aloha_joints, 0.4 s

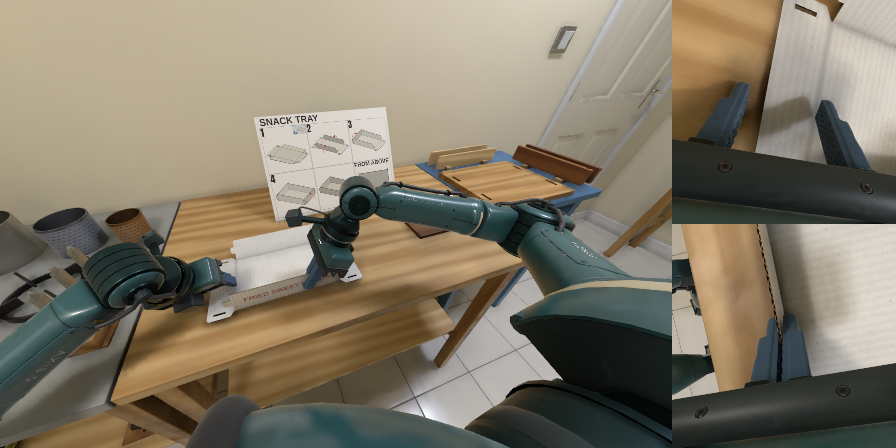R joints 66 49 -68 118 88 -73 -22, 400 -94 37, 3 47 -88, 100 -6 0, 1. L joints 49 34 -54 120 -137 90 65, 470 91 23, 47 -21 -86, -5 -98 21, 61. Torso joints 280. Base. Camera 108 -33 420, 72 -30 -62, -39 -92 0
[0.860, 0.599, -0.946, 2.094, -2.393, 1.577, 1.138, 0.55, 1.155, 0.862, -1.196, 2.064, 1.538, -1.282, -0.391, 0.01, 0.280, 0.000, 0.000, 0.000]

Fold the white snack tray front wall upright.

[0.872, 0.542, -0.967, 2.075, -2.417, 1.594, 1.166, 0.55, 1.152, 0.861, -1.197, 2.063, 1.537, -1.280, -0.391, 0.00, 0.279, 0.000, 0.000, 0.000]
